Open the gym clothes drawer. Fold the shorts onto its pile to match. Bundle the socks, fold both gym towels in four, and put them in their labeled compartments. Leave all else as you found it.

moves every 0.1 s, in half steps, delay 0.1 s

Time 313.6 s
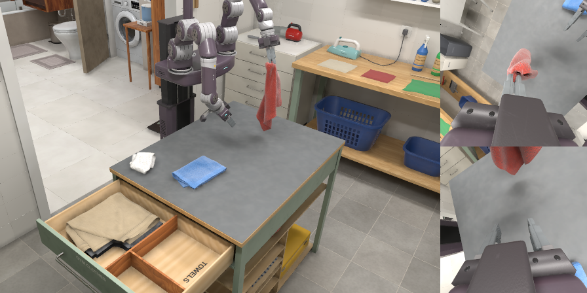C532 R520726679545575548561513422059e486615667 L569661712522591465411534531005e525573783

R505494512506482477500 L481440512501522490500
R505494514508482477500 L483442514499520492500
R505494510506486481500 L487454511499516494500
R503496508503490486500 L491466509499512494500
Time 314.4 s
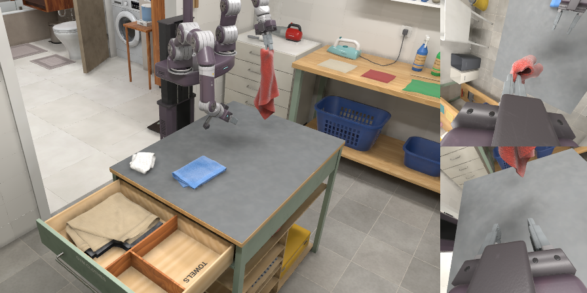C532 R521725682551562560575503434059e485622662 L564646715523589460422541547005e518571794

hold
hold
hold
hold
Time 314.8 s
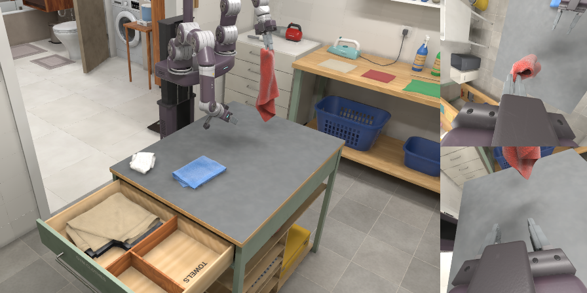C532 R521725682550562560575503434059e485622662 L564646715523589461422541547005e518571794

hold
hold
hold
hold
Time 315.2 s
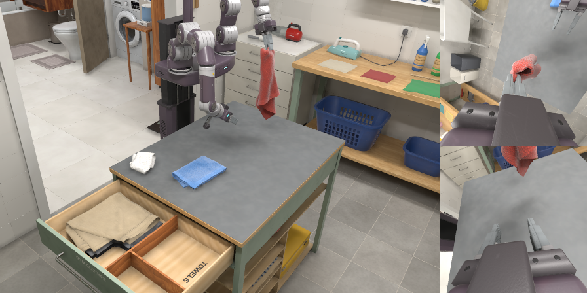C532 R521725682550562560575503434059e485622662 L564646715523589461422541547005e518571794

hold
hold
hold
hold
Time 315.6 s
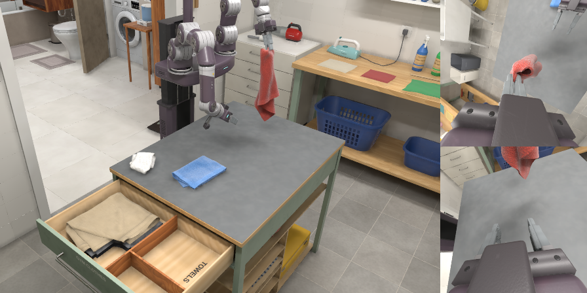C532 R521725682550562560575503434059e485622662 L564646715523589461422541547005e518571794

hold
hold
hold
hold
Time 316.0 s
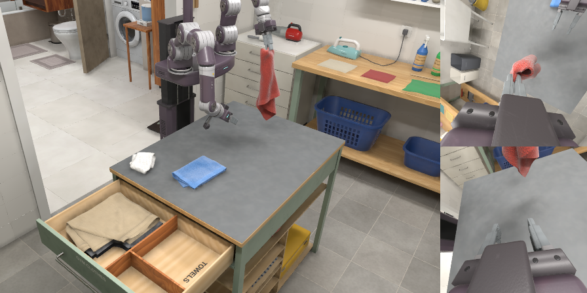C532 R521725682550562560575503434059e485622662 L564646715523589461422541547005e518571794

hold
hold
hold
hold
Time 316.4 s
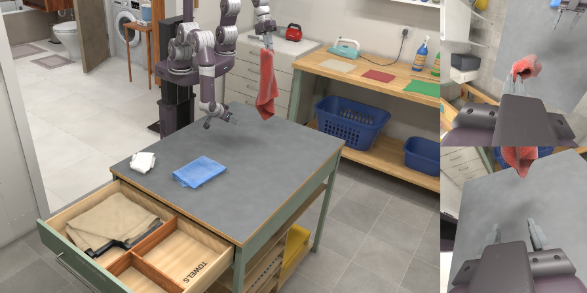C532 R521725682550562560575503434059e485622662 L564646715523589461422541547005e518571794

hold
hold
hold
hold
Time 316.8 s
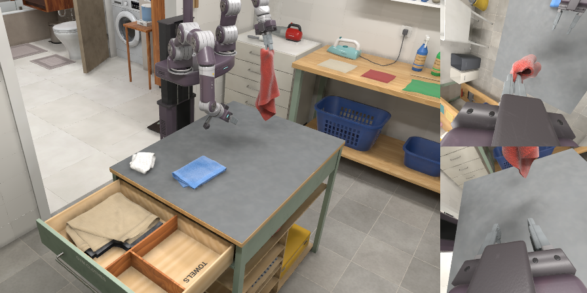C532 R521725682550562560575503434059e485622662 L564646715523589461422541547005e518571794

hold
hold
hold
hold
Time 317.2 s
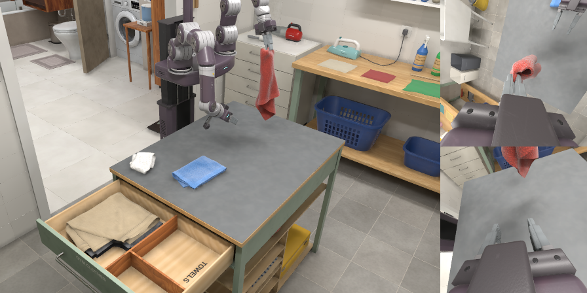C532 R521725682550562560575503434059e485622662 L564646715523589461422541547005e518571794

hold
hold
hold
hold
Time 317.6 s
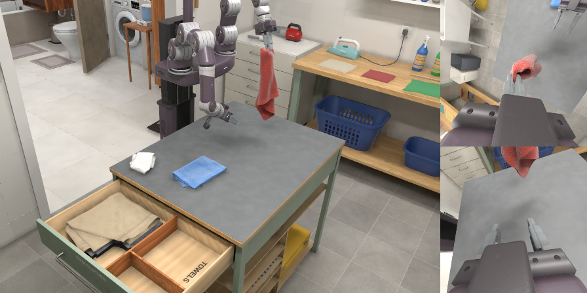C532 R521725682550562560575503434059e485622662 L564646715523589461422541547005e518571794

hold
hold
hold
hold
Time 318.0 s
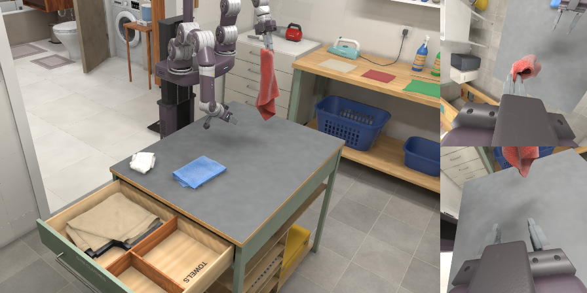C532 R521725682550562560575503434059e485622662 L564646715523589461422541547005e518571794

hold
hold
hold
hold
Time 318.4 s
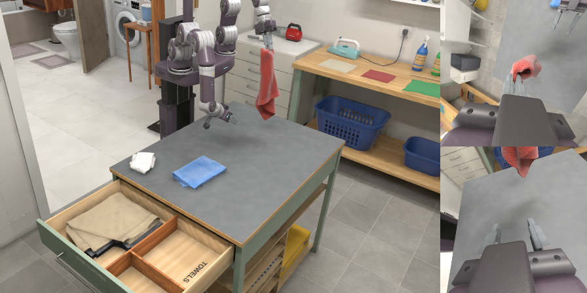C532 R521725682550562560575503434059e485622662 L564646715523589461422541547005e518571794

hold
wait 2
L500514504502502500500
L500532504504502500500
L501548508504500500500
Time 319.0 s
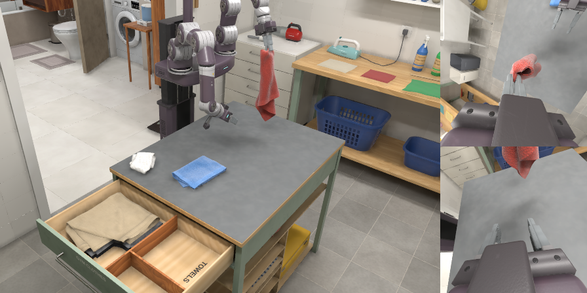C532 R521725682551562560575503434059e485622662 L564648715523589461422540547005e518571794

L503556512504500500500
L503560516504500502500
L506560518506500501500
L510558525508500501500
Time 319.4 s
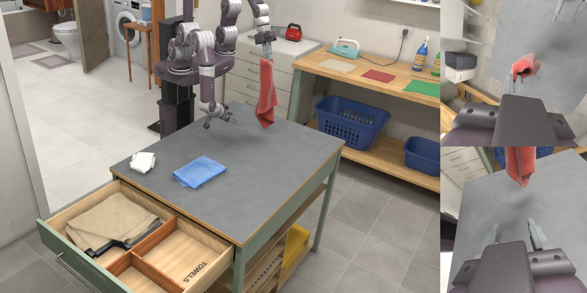C532 R521725682550562560575503434059e485622662 L565660717522591464421538548005e521572789

L517554531510500501500
L522552538510500501500
L526550546510500501500
L531548549510500501500
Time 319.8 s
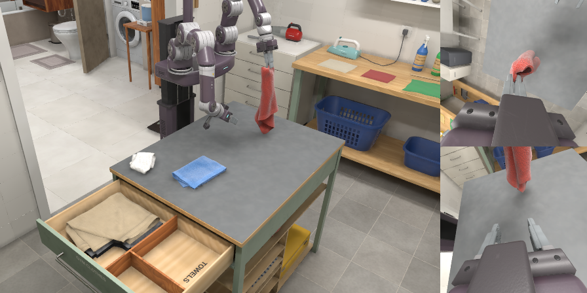C532 R521725682551562560575503434059e485622662 L569672723521593471421534550005e526573784

L531546551512500501500
L531546551512500501500
L531544547510500501500
L531544547510498503500
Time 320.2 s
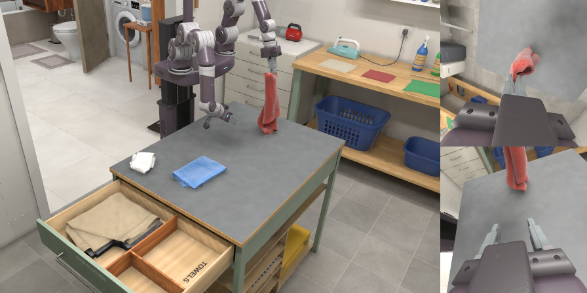C532 R521725682551562560575503434059e485622662 L576682733520595478420529553005e532575781

L531542549510498503500
L531540551510500503500
L531538549508500501500
L526530540508500501500
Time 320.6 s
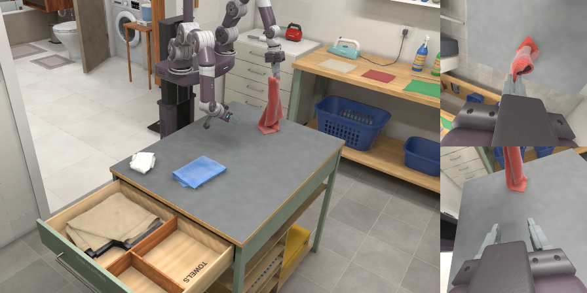C532 R521725682551562560575503434059e485622662 L582691743518597484419523554005e540578778

L517520531
L510508517
L501500506502500500500
L498498502
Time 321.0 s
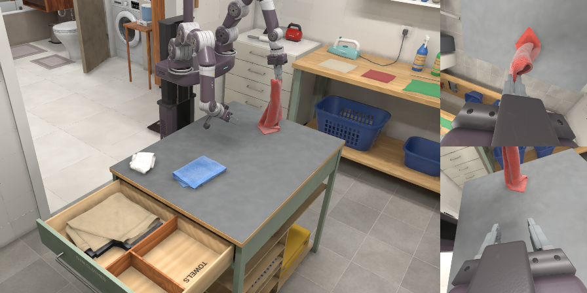C532 R521725682550562560575503434059e485622662 L586695748517598487419522554005e545580778

hold
hold
hold
hold
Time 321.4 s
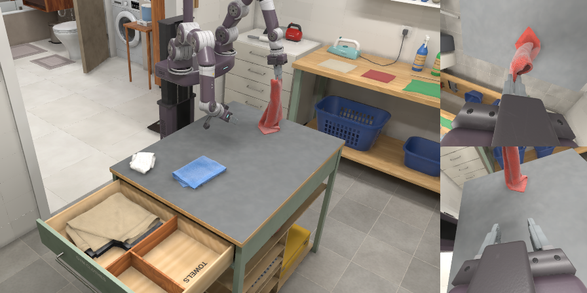C532 R521725682550562560575503434059e485622662 L586695748517598488419521554005e545580777

L498498502500500502500
hold
hold
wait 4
R509500509494502501500
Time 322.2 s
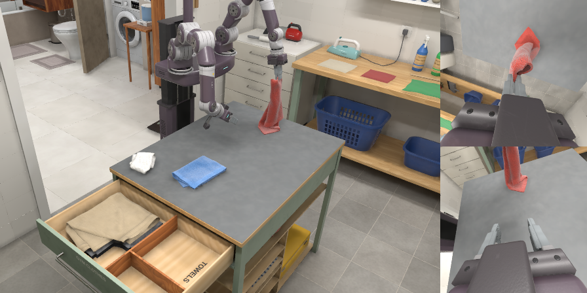C532 R521725682550562560575503434059e485622662 L586695748517598488419521554005e545580777

R520502518488504499497
R533506529480508500500
R539508534476510500500
R542510536474510502500
